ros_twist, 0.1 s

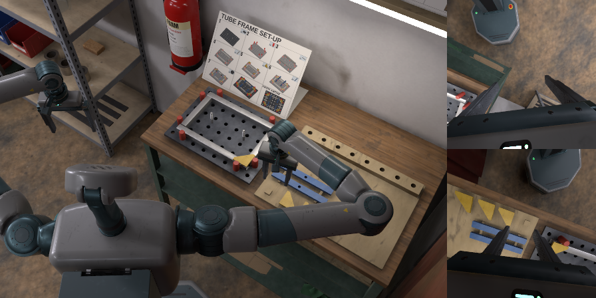R 373 -453 121, 0 0 -100, 40 92 0, 66. L 524 236 237, 0 0 -100, 0 100 0, 128. Base. Camera -451 -288 1510, 57 1 -82, -2 -100 -2

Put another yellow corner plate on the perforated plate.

right_twist: {linear: {x: -0.093, y: -0.090, z: -0.170}, angular: {x: 0.00, y: 0.01, z: 1.30}}
right_gripper: {position: 0.066}
left_twist: {linear: {x: 0.000, y: 0.000, z: 0.000}, angular: {x: 0.00, y: 0.00, z: 0.00}}
left_gripper: {position: 0.128}
cmd_vel: {linear: {x: 0.000, y: 0.000}, angular: {z: 0.00}}
